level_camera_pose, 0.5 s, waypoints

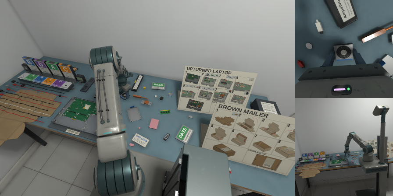R -172 757 693, 1 100 0, 79 -1 -61, 57. Base. Head -74 49. Camera 772, 0 75 66, 100 0 0
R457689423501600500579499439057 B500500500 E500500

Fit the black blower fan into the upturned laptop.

R453682422501600500573500432047
